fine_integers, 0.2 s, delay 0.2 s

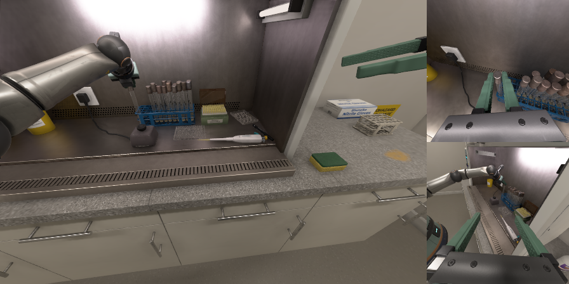R 385 -293 300, 45 84 -31, 89 -46 3, 80. L 742 249 184, 79 29 -54, 35 -94 0, 18. Camera 126 -10 347, 79 -9 -60, -11 -99 0
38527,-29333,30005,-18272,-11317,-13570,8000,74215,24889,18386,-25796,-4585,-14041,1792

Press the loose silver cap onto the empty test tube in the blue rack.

38526,-29326,30011,-18271,-11318,-13568,8000,74390,25013,18247,-27962,-1039,-13860,31
